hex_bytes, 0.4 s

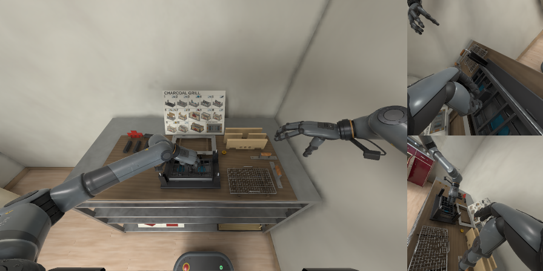R 334 390 336, -26 95 15, -82 -30 48, 96, tips 17 -13 122, 29 106 123, 6 107 125, -18 107 121. L -64 597 381, 6 97 25, -100 4 7, 8, tips 17 -33 123, 25 -59 125, 6 -58 125, -14 -43 57. Base. Head 0 45. Camera 692, 0 71 71, 100 0 0

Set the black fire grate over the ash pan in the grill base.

800800800800800800000800800800800800800800800800800800800800800800800800800CB380084380580F7B88038007B78037FE81D857800800800800800
